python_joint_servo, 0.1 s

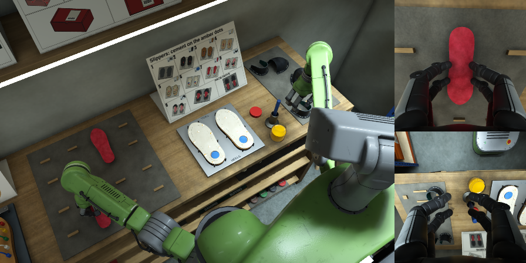R joints 29 -13 95 35 69 -158 -50, 453 -400 183, 0 0 -100, 0 100 0, 32, tips 19 -24 147, 18 24 147, -18 24 147, -18 -24 147. L joints 27 13 44 44 135 127 18, 534 427 33, 0 0 -100, 0 100 0, 31, tips 19 23 146, 18 -24 146, -18 -28 146, -18 30 147. Torso joints 738. Base. Camera -23 330 1192, 47 -27 -84, -51 -86 0
right.servo_j([0.503, -0.233, 1.661, 0.602, 1.201, -2.755, -0.878])
right.gripper.move(0.032)
right.move_thumb(0.019, -0.024, 0.147)
right.move_index(0.018, 0.024, 0.147)
right.move_middle(-0.018, 0.024, 0.147)
right.move_ring(-0.018, -0.024, 0.147)
left.servo_j([0.470, 0.233, 0.773, 0.765, 2.361, 2.208, 0.314])
left.gripper.move(0.031)
left.move_thumb(0.019, 0.023, 0.146)
left.move_index(0.018, -0.024, 0.146)
left.move_middle(-0.018, -0.028, 0.146)
left.move_ring(-0.018, 0.030, 0.147)
torso.move(0.738)
base.move(0.000, 0.000, 0.000)

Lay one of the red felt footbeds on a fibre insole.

left.servo_j([0.460, 0.205, 0.822, 0.775, 2.326, 2.262, 0.298])
left.gripper.move(0.016)
left.move_thumb(0.019, 0.015, 0.143)
left.move_index(0.018, -0.009, 0.141)
left.move_middle(-0.018, -0.012, 0.142)
left.move_ring(-0.018, 0.013, 0.141)
